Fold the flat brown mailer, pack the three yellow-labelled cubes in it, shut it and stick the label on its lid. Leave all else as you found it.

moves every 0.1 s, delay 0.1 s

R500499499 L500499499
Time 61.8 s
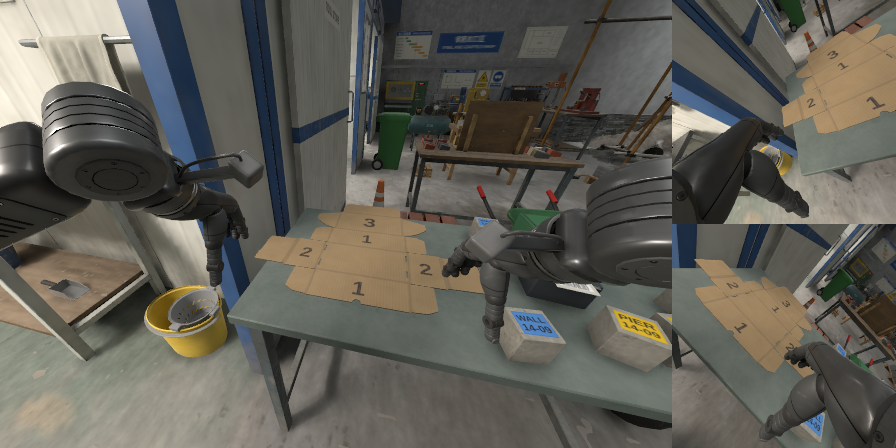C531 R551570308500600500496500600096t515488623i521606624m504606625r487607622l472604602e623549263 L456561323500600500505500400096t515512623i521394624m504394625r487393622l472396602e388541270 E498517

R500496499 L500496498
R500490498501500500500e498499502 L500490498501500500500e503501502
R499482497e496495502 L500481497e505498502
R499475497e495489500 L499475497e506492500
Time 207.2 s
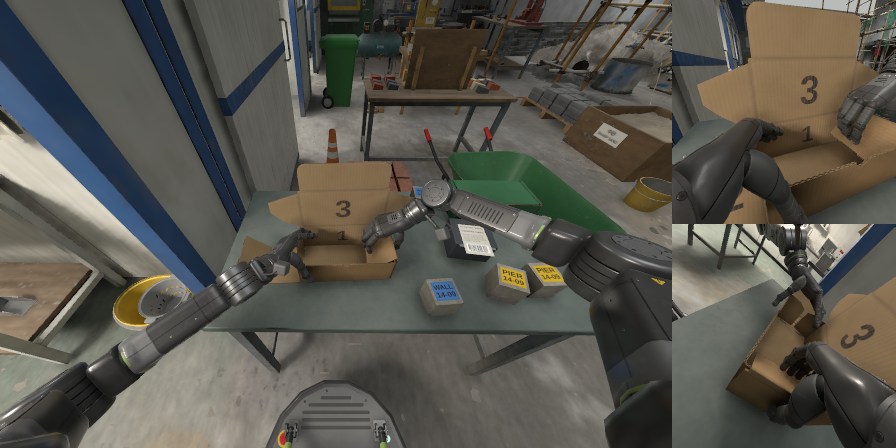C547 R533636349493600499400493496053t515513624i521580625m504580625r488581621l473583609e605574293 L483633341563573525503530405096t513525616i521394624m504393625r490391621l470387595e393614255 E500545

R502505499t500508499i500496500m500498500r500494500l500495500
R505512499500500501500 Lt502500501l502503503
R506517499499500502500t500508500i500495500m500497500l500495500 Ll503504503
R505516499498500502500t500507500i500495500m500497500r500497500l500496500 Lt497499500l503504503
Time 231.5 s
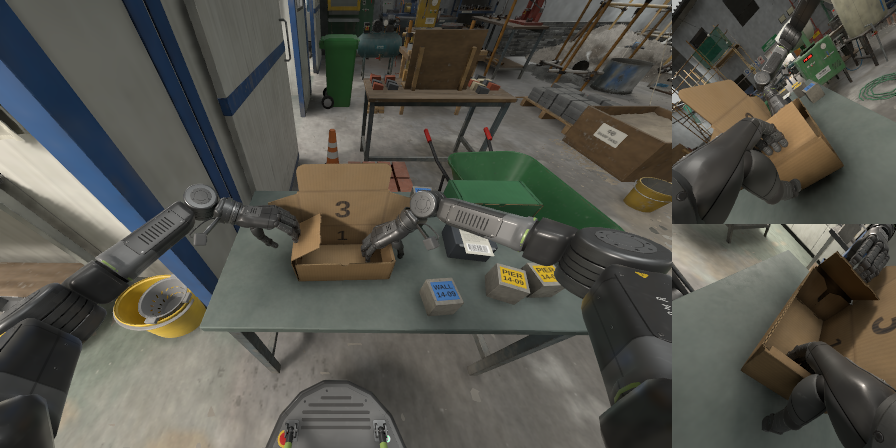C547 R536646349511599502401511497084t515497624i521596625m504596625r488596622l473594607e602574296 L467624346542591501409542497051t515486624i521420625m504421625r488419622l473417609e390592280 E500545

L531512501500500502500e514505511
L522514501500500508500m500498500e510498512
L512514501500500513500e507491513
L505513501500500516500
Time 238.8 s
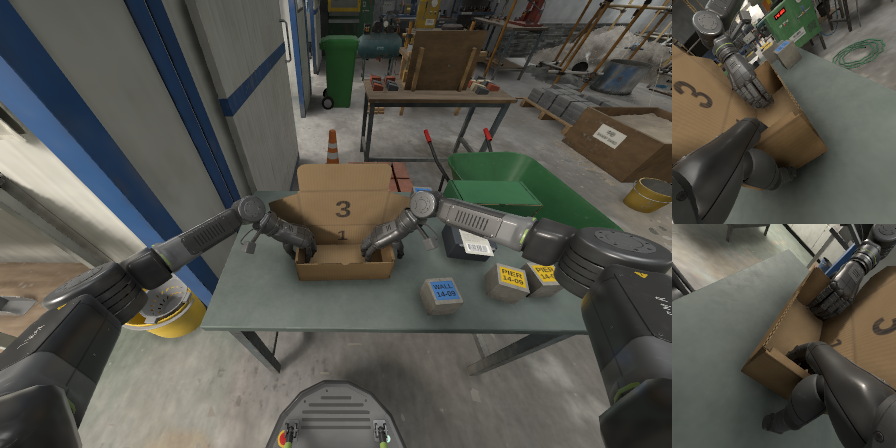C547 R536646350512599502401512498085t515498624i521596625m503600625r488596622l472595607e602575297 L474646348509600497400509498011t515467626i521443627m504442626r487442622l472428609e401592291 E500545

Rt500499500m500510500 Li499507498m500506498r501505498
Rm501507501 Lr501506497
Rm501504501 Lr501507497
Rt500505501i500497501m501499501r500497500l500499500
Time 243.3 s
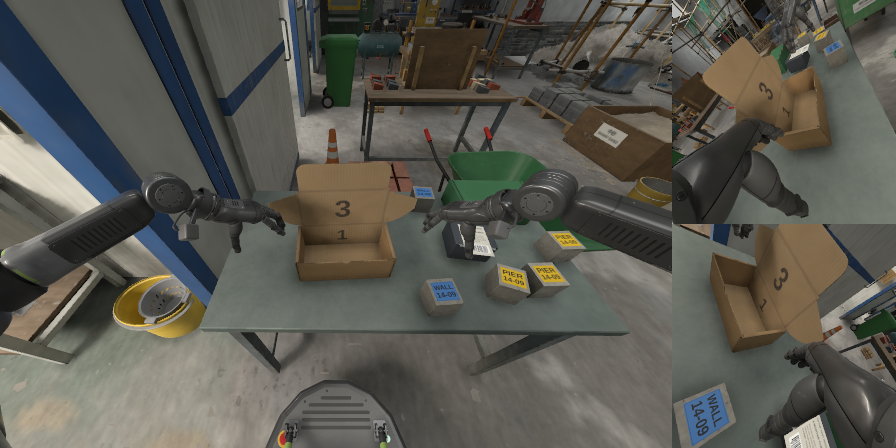C547 R572611337504600498442504582096t515488623i521606624m504606625r488607622l472602604e633556258 L446611339509600503417509445096t515512623i521396625m504393626r487393622l472395602e372571266 E500545

R525495494502520501500 L465490495500481501500
R525495494501519501500 L465490495501481501500
R526495494501520502500 L465490495501481501500
R525495494501519502500 L465490495501481501500
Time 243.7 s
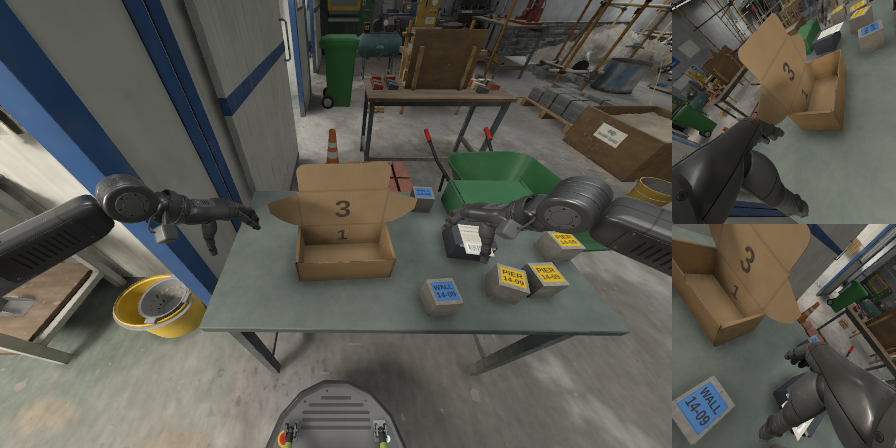C547 R581609335502600499463502593096t515488623i521606624m504606625r488607622l472602604e635555249 L433608337507600505432509428096t515512623i521396625m504393626r487393622l472395602e366565254 E500545

R524495494501518501500 L466490496500481501500
R516497496501512500500 L465491496500481501500
L468492496500483501500
R500500501500501500500 L478494498501488500500
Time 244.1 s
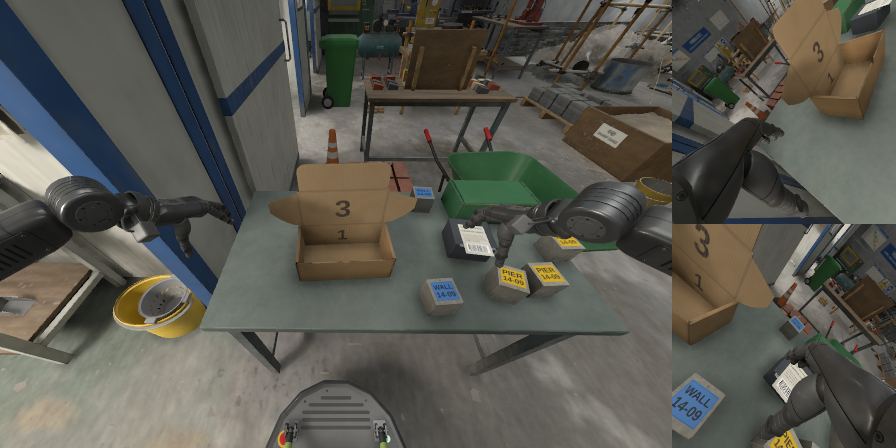C547 R589608333500600500483500599096t515488623i521606624m504606625r488607622l472602604e636555244 L420604336504600507452508413096t515512623i521396625m504393626r487393622l472395602e363560245 E500545

hold
L499500501500499500500
hold
L500500500
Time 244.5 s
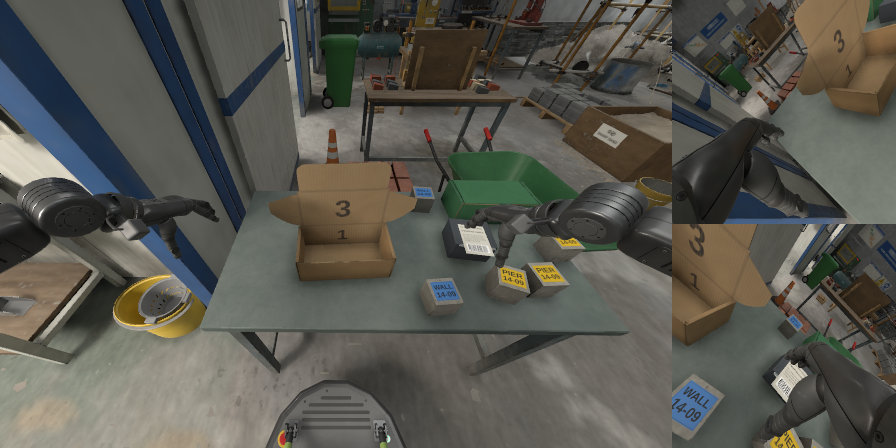C547 R589608333500600500484500599096t515488623i521606624m504606625r488607622l472602604e636555244 L416603335504600508459509409096t515512623i521396625m504393626r487393622l472395602e363559243 E500545

hold
hold
R501499499 L500499499
hold
hold
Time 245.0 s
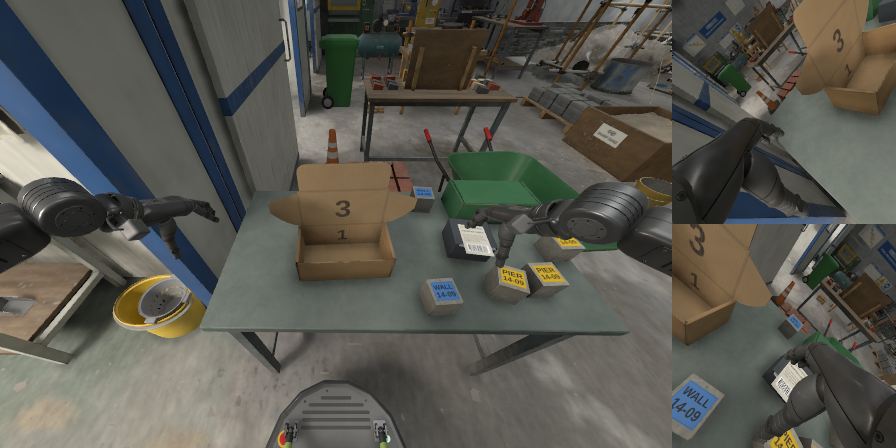C547 R589608333500600500483500599096t515488623i521606624m504606625r488607622l472602604e636555244 L416603335504600508459509409096t515512623i521396625m504393626r487393622l472395602e363559243 E500545

hold
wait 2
B500495501
R500500500 B500483502
B500467505
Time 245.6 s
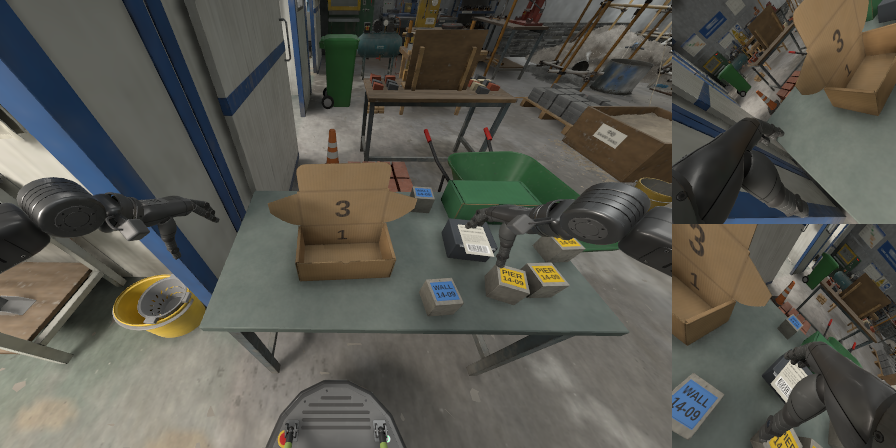C547 R590607333501600500483500599096t515488623i521606624m504606625r488607622l472602604e637555243 L417604335504600508459509409096t515512623i521396625m504393626r487393622l472395602e364558243 E500545

B501455506
B501451507
L504498501 B501456506
B500468505
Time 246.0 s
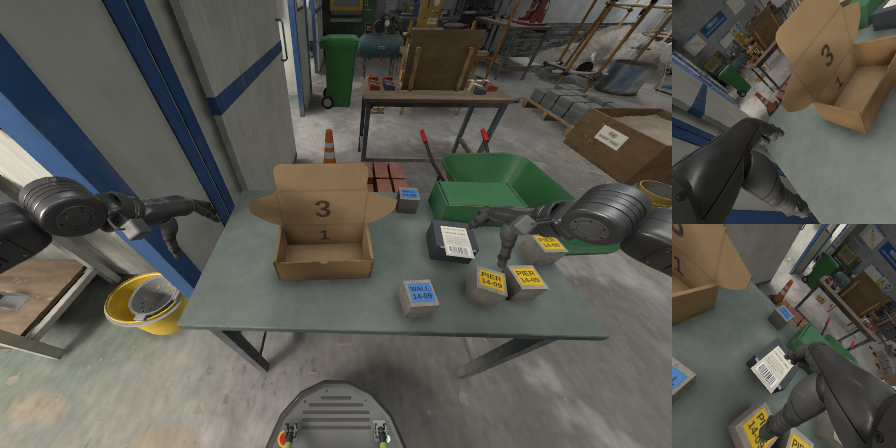C547 R589608333500600500484500599096t515488623i521606624m504606625r488607622l472602604e635555243 L416603335503600508459509409096t515512623i521396625m504393626r487393622l472395602e361559243 E500545

B500485502
hold
hold
hold
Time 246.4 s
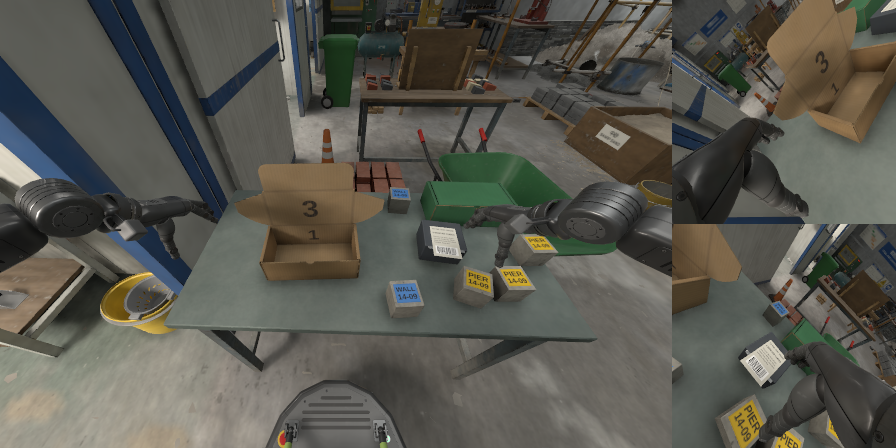C547 R588607333501600500483500599096t515488623i521606624m504606625r488607622l472602604e637555244 L415604335504600508459509409096t515512623i521396625m504393626r487393622l472395602e363558242 E500545

hold
hold
hold
hold
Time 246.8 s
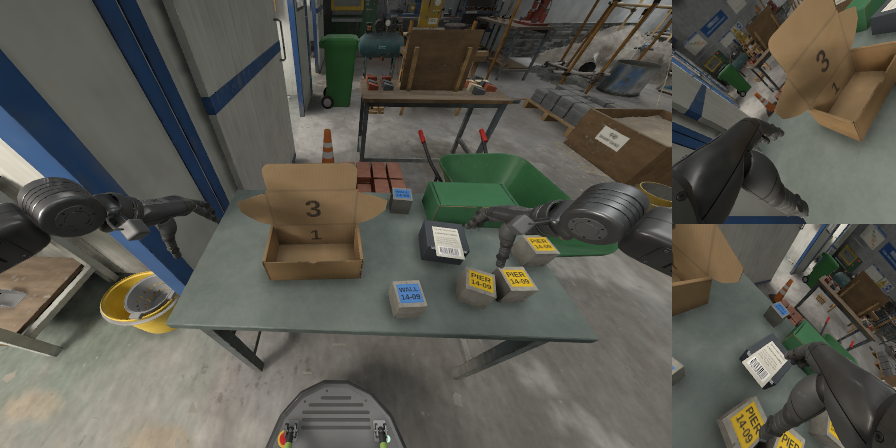C547 R589608333500600500483500599096t515488623i521606624m504606625r488607622l472602604e636555244 L416603335504600508459509409096t515512623i521396625m504393626r487393622l472395602e362559243 E500545

hold
hold
hold
hold
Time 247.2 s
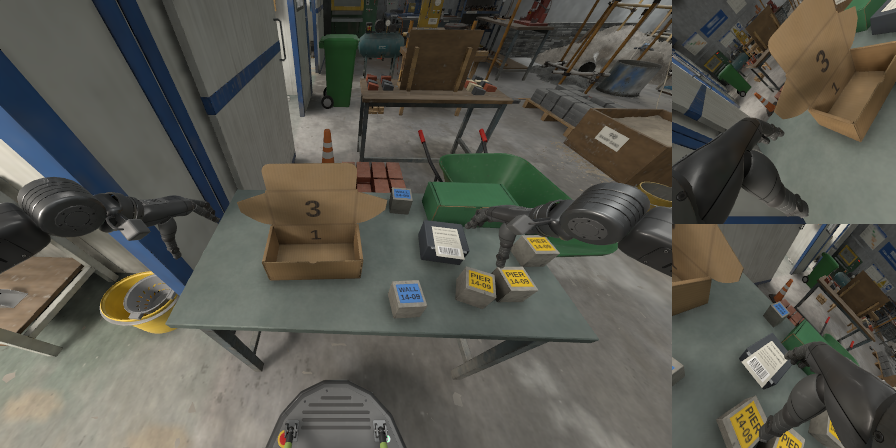C547 R589608333500600500483500599096t515488623i521606624m504606625r488607622l472602604e637555243 L416603335504600508459509409096t515512623i521396625m504393626r487393622l472395602e363559243 E500545

hold
hold
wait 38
R520504493500503500500
R540509487500505500500
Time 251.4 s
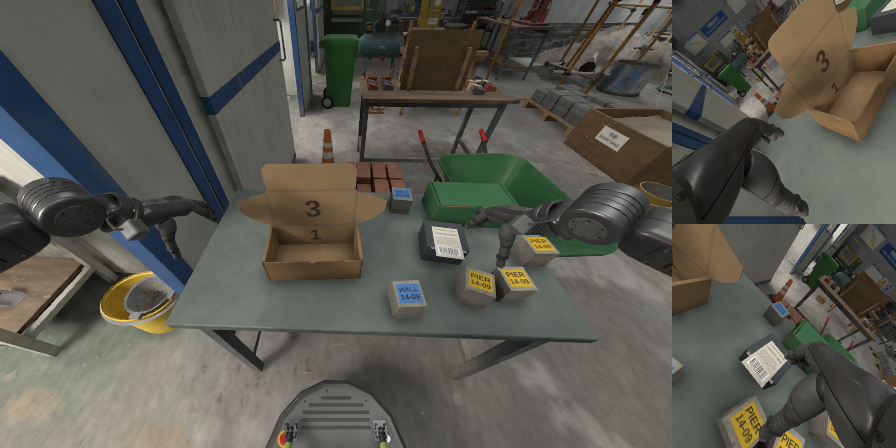C547 R589608333500600500483500599096t515488623i521606624m504606625r488607622l472602604e637555242 L416603335504600508459509409096t515512623i521396625m504393626r487393622l472395602e363559243 E500545

R554512482500507500500
R553512482500507501500
R549516484500507500500
R541521487500506500500
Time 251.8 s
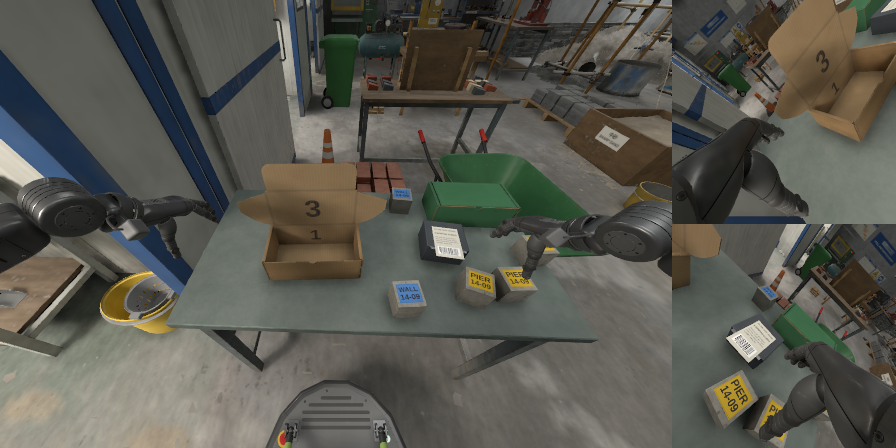C547 R609612327500600500493500600096t515488623i521606624m504606625r488607622l472602604e637554228 L416603335504600508459509409096t515512623i521396625m504393626r487393622l472395602e363559243 E500545

R526531492
R513536496500502500500
R503527499
hold
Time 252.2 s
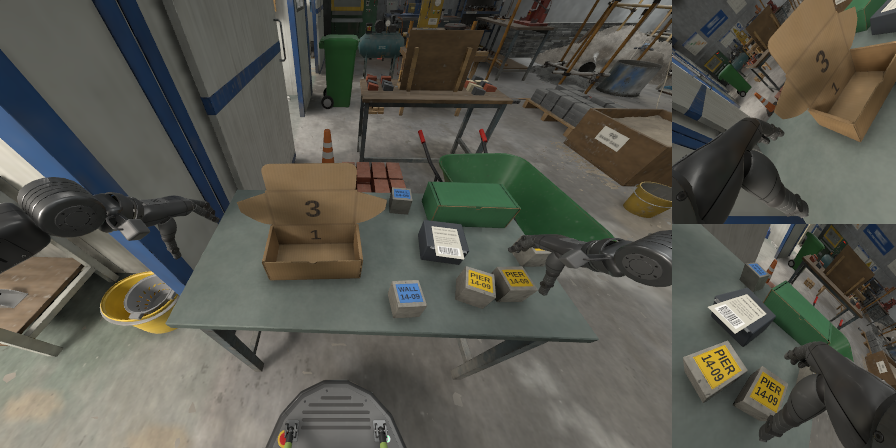C547 R618626323500600500497500600096t515488623i521606624m504606625r488607622l472602604e637553227 L416603335504600508459509409096t515512623i521396625m504393626r487393622l472395602e363559243 E500545

hold
R499499500
hold
hold
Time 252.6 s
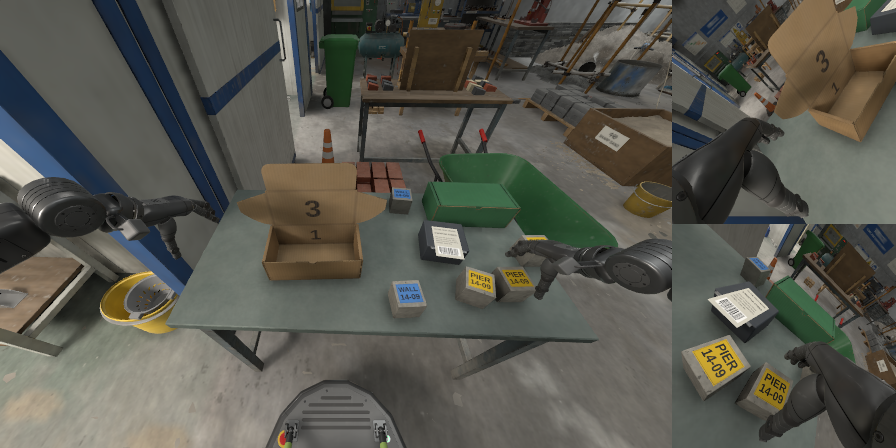C547 R618626323500600500497500600096t515488623i521606624m504606625r488607622l472602604e637553227 L416603335504600508459509409096t515512623i521396625m504393626r487393622l472395602e363559243 E500545

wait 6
R499511501t500501501i500499501m500499500r500499500l500498501
R498522502t500506501i500494501m500494500r500493500l500493503
R498529502t500511501i500489501m500488500r500488500l500490505
R499525501t500514501i500486501m500488500r500489500l500488503
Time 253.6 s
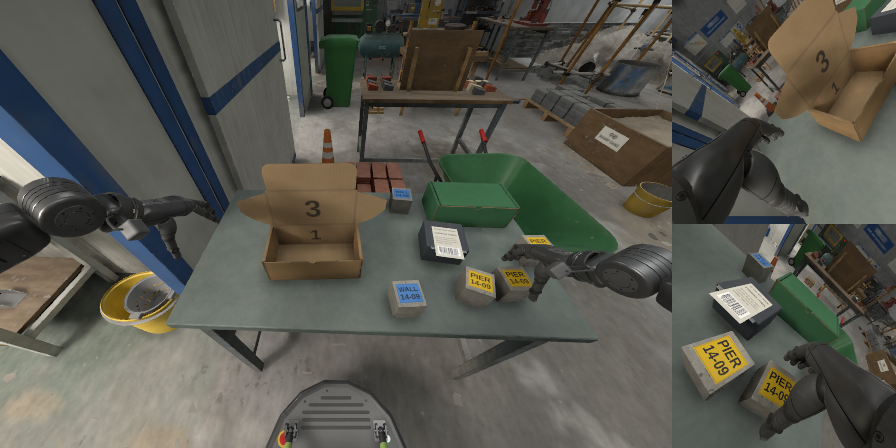C547 R618633324500600500497500600091t515493624i521599625m504599625r488599622l473593608e637554230 L416603335504600508459509409096t515512623i521396625m504393626r487393622l472395602e363559243 E500545

R499515500i500488500m500488500r500489500l500488501
Ri500489500m500488500r500489500l500495500
R499500500t500504499i500489500m500488500r500489500l500502500
Rt500505500i500502500m500498500r500490500
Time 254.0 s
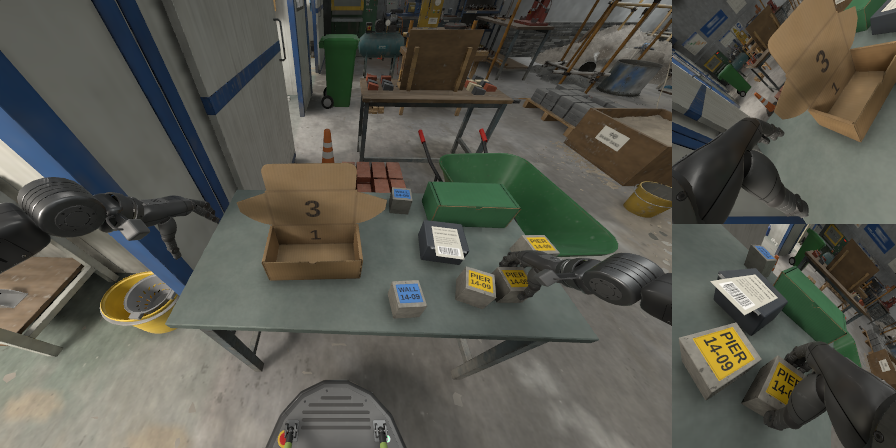C547 R618637324500600500497500600068t515503625i521585626m504585626r488585622l472585609e637555231 L416603335504600508459509409096t515512623i521396625m504393626r487393622l472395602e363559243 E500545

Rt500512500i500497500m500500499r500499500l500499500
Rt501526499i500490500m500497499r500498499l501498500
Rt501535496i499482499m500492499r500497499l500498500
Rt501533496l500498500
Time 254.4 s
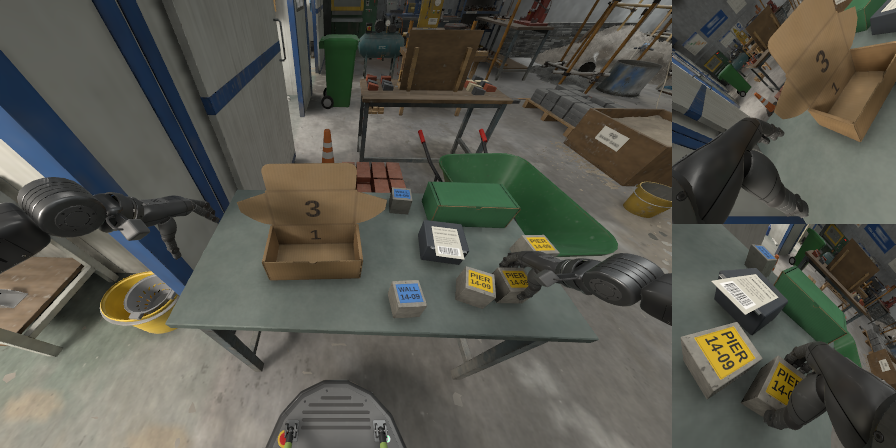C547 R618637324500600500497500600065t516506625i521586626m504586625r487585622l472584609e637555231 L416603335504600508459509409096t515512623i521396625m504393626r487393622l472395602e363559243 E500545

Rt501533495i499481498m500489499
Rt500533495r501495500
Ri500480498l501498500
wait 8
R497482500t499533495i500481498m501490498l500497500
R494465501
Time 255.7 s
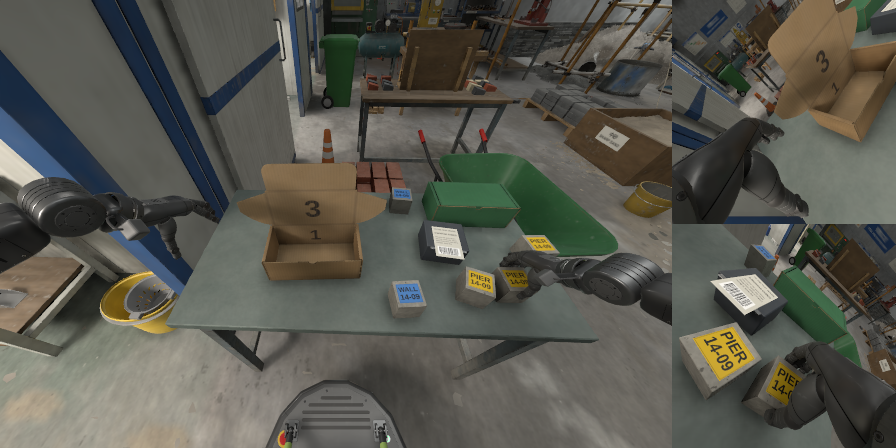C547 R617636323500600499497501600065t516506625i521586626m504585625r487585622l472583609e637555231 L416603335504600508459509409096t515512623i521396625m504393626r487393622l472395602e363559243 E500545

R488449504
R481444503l501499500
R472448504
R465457506
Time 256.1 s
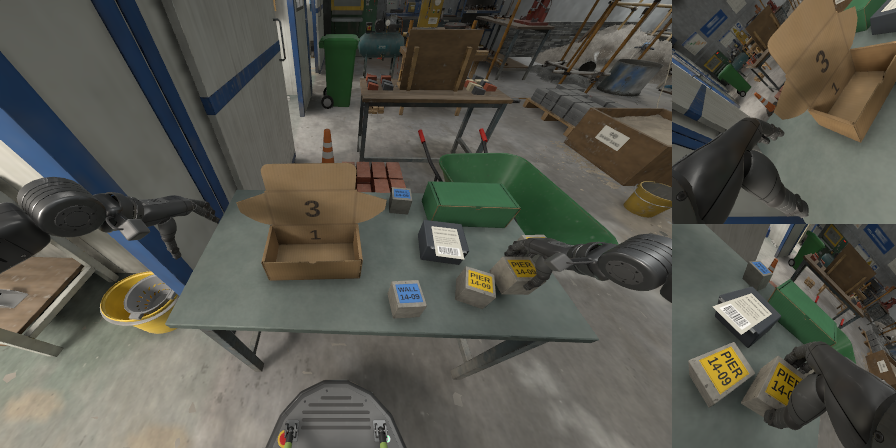C547 R612619324500600500497500600065t516506625i521585626m504585625r488585622l472583609e637553228 L416603335504600508459509409096t515512623i521396625m504393626r487393622l472395602e362559243 E500545

R455471508
R449482509
R444491509
R442496509e497504544
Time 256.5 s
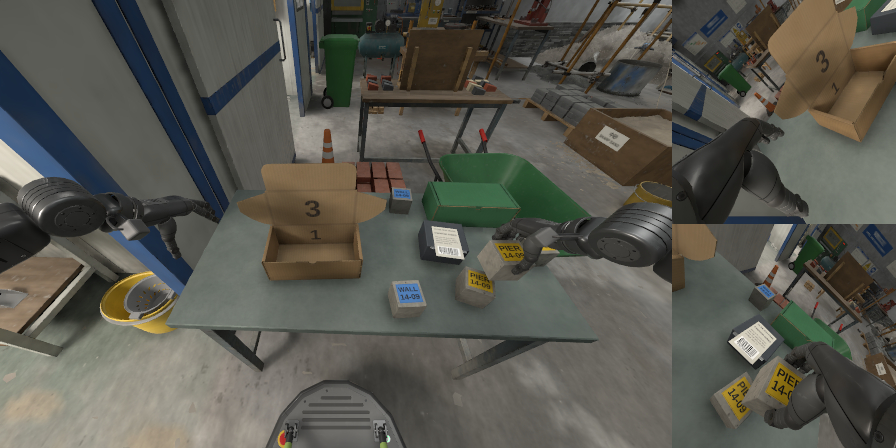C547 R592609328500600500497500600065t515505625i521585626m504585625r488585622l472583609e637555238 L416603335504600508459509409096t515512623i521396625m504393626r487393622l472395602e363559243 E500545

R440497509
R441496509
R442497508
R442497508e478503557
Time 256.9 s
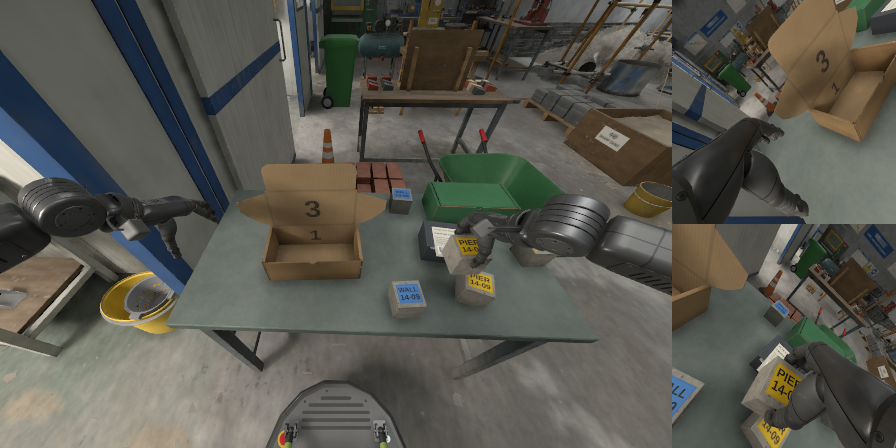C547 R569610331500600500497500600065t515505625i521585626m504585625r488585622l472583609e633557257 L416603335504600508459509409096t515512623i521396625m504393626r487393622l472395602e363559243 E500545

R441497508e474502558
R441496509e468503558
R442496508e464503555
R442495509e458502553
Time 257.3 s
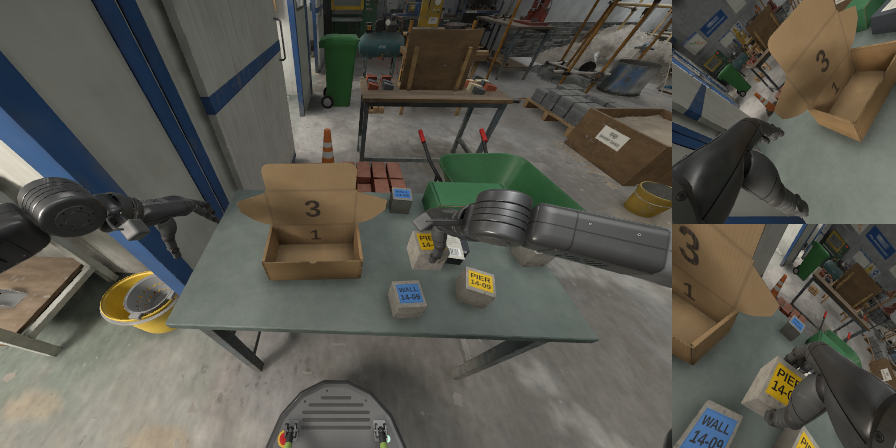C547 R549609334500600500497500600065t515505625i521585626m504585625r488585622l472583609e621558280 L416603335504600508459509409096t515512623i521396625m504393626r487393622l472395602e363558243 E500545

R443496508e457501548
R442496508e452502545
R442497507e448501541
R442496508t498534495l502499500e445500537
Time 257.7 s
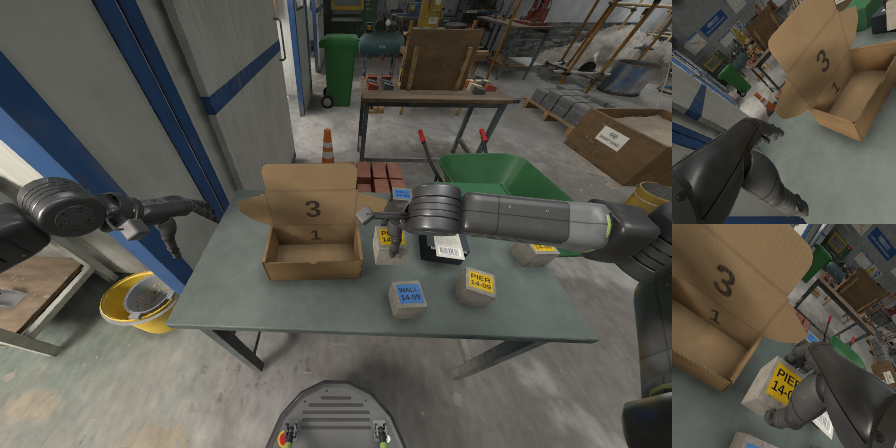C547 R527609337500600500497500600065t515505625i521585626m504585625r488585622l472583609e603559298 L416603335504600508459509409096t515512623i521396625m504393626r487393622l472395602e363559242 E500545

R442496508e445500532
R443496508e445501526
R443496507e443499522
R443495507e442498518
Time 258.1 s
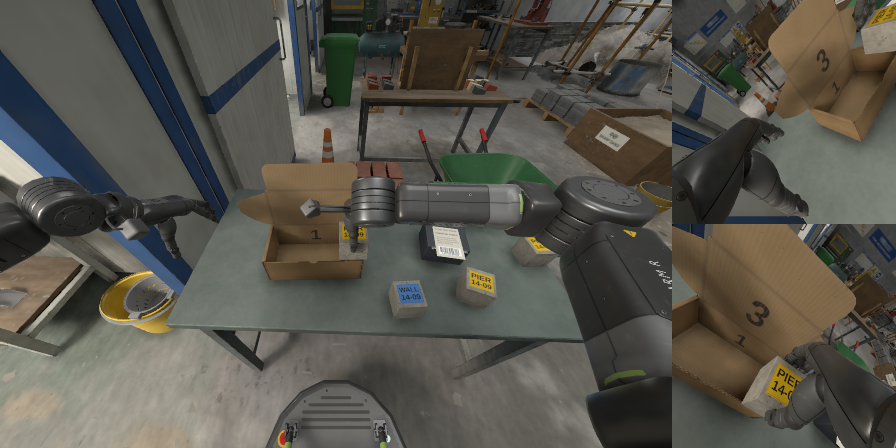C547 R501609341500600500497500600065t515505625i521585626m504585625r488585622l472583609e581559308 L416603335504600508459509409096t515512623i521396625m504393626r487393622l472395602e363559242 E500545

R443496507e441499514
R443495508e442500509
R444496508e441499505
R445497507e443499501
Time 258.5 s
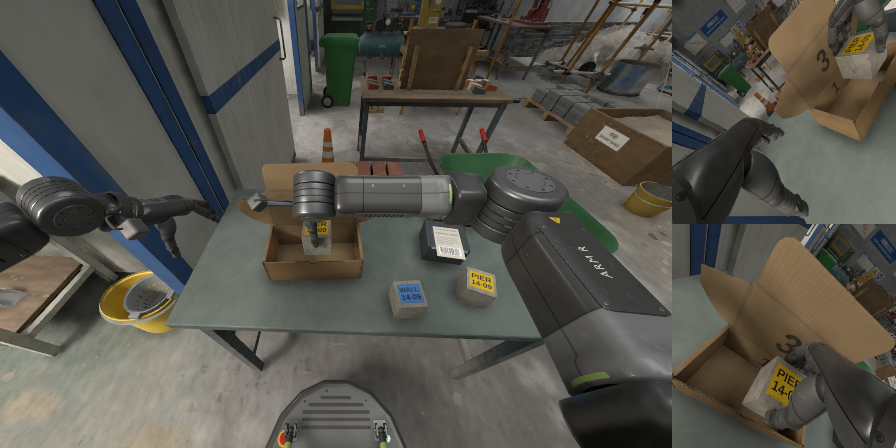C547 R481608344500600499497501600065t515505625i521585626m504585625r488585622l472583609e559559312 L416603335504600508459509409096t515512623i521396625m504393626r487393622l472395602e364558242 E500545

R452503507t500534495e450504497
R462511506e459507495
R479524504e476514495
R494533502e489518497
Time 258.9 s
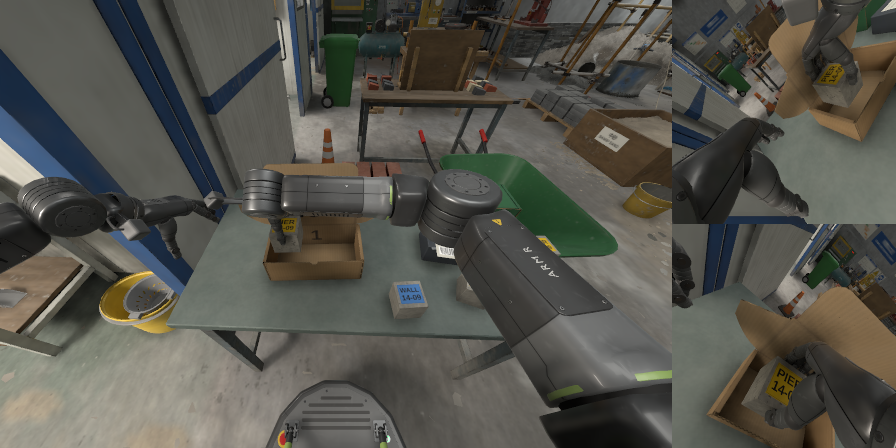C547 R463612347500600500497500600065t515505625i521585626m504585625r488585622l472583609e543562311 L417604335504600508459509409096t515512623i521396625m504393626r487393622l472395602e364559243 E500545

R505537501e500530496
R508535500e503531495
R506529499e502524495
R503523498
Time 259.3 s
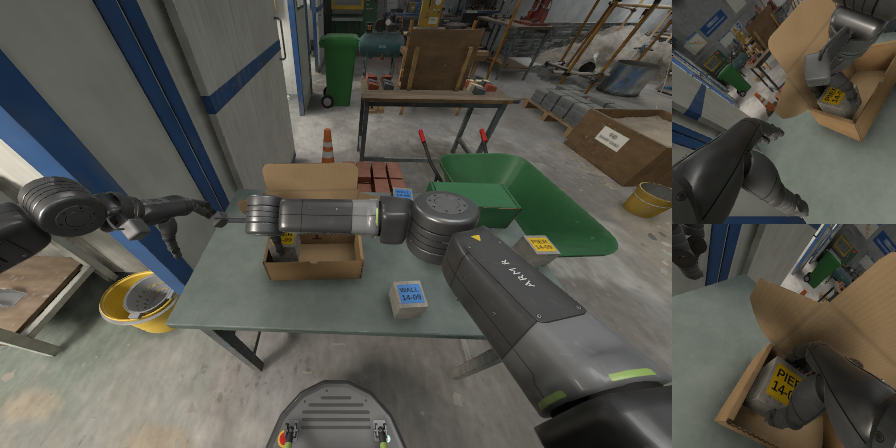C547 R463627347500600500497500600065t515505625i521585626m504585625r488585622l472583609e543573309 L417603335504600508459509409096t515512623i521396625m504393626r487393622l472395602e364559242 E500545

R501519498e497517495
R501516499e497521494
R501510499
Rt501534495
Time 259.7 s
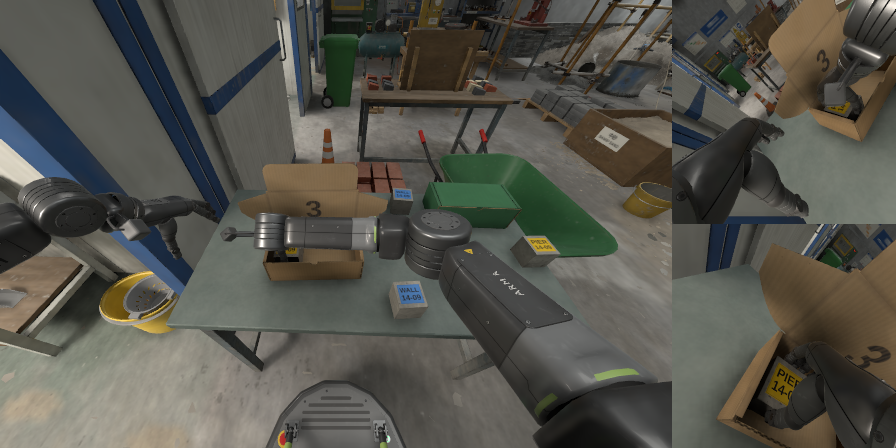C547 R464636347500600500497500600065t515505625i521585626m504585625r488585622l472583609e543580307 L417604335504600508459509409096t515512623i521396625m504393626r487393622l472395602e364559243 E500545

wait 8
R501500499t501524498i499487499m500493499r500497500
Rt500507500i500496500m500498500r500499500l500499500
Rt500499500i500501500m500501500r500501500l500501500
Rt500499500i500502500m500502500r500502500l500502500
Rt500499500i500502500m500502500r500502500l501503500
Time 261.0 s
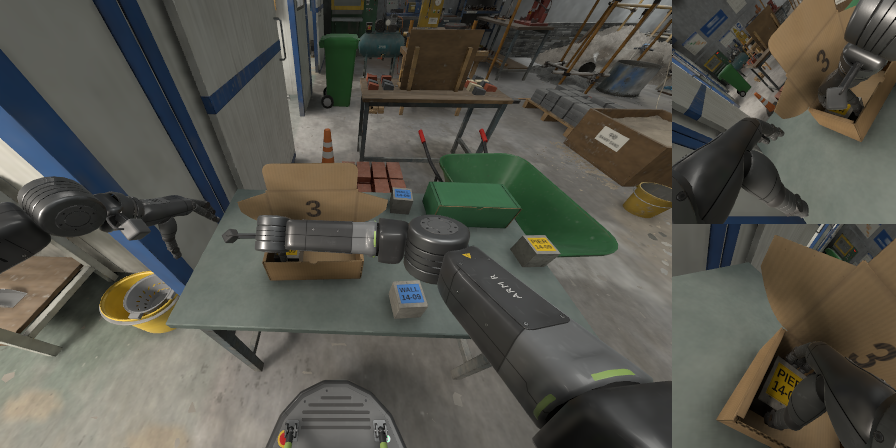C547 R464636347500600500497500600070t515503625i521588626m504587625r488587622l472585609e543580308 L417603335504600508459509409096t515512623i521396625m504393626r487393622l472395602e364559243 E500545

R501499499t500499500i500502500m500502500r500503500l501503500
Rt500494500i500507500m500507500r500508500l501507499
Rt500489500i500512500m500513500r500513500l500513496
Rt500487498i500515499m500516500r500516500l500515494
Rm500514499
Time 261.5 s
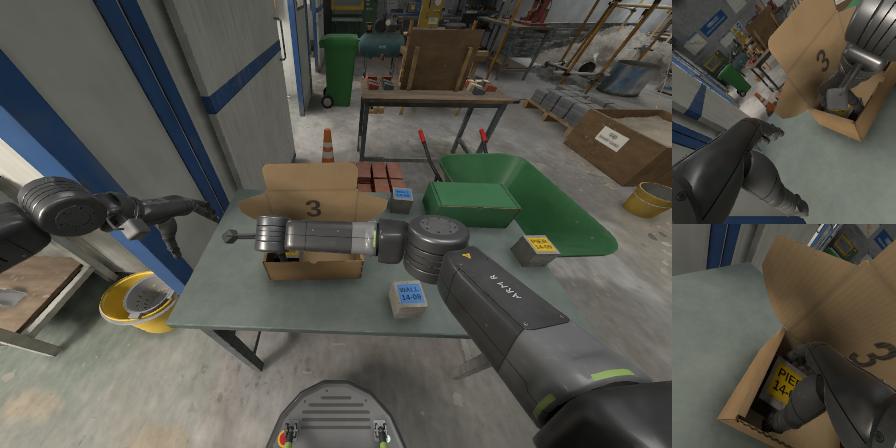C547 R464636347500600500497500600093t515492624i521601625m504599626r488601622l472599605e543580308 L417603335504600508459509409096t515512623i521396625m504393626r487393622l472395602e364559243 E500545

Ri500505499m500512499l500506497
Rt500495499m500510499
Rt500494499m500510498
Rt500493498
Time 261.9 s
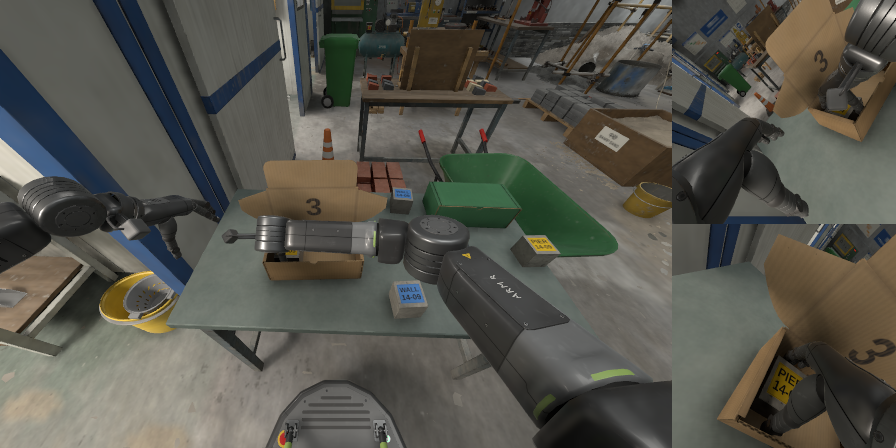C547 R464636347500600500497500600096t515492624i521605624m504605626r488606622l472605602e543580308 L417603335504600508459509409096t515512623i521396625m504393626r487393622l472395602e364559243 E500545

Rm500508497
Rt500492497m500508497
Rt500491497m500509497
Rt500490497
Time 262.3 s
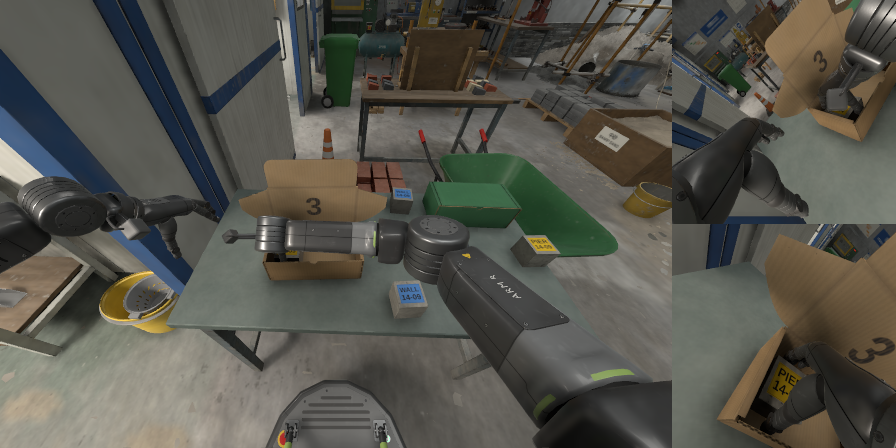C547 R464636347500600500498500600096t515491624i521605624m504605626r488606622l472605602e543580307 L417603335504600508459509409096t515512623i521396625m504393626r487393622l472395602e364559243 E500545

Rt500490496
Rt500489496
hold
Rt500488496
